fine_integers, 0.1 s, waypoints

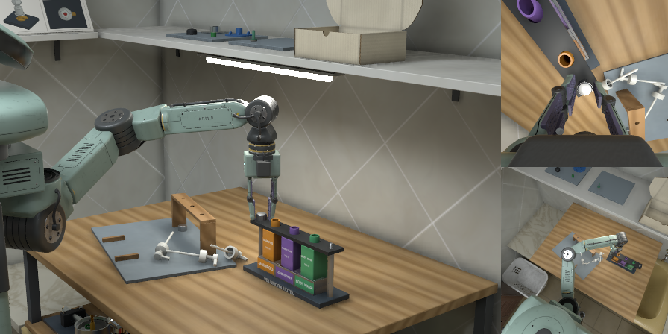R 765 -87 148, 0 0 -100, -86 52 0, 32. Base. Camera -290 -1495 704, 57 79 -24, 81 -59 0
76491,-8700,14817,-15413,27354,6,3183,0,0,0

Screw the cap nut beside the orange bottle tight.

76468,-8663,14871,-21602,22791,26,3186,20,-6,1
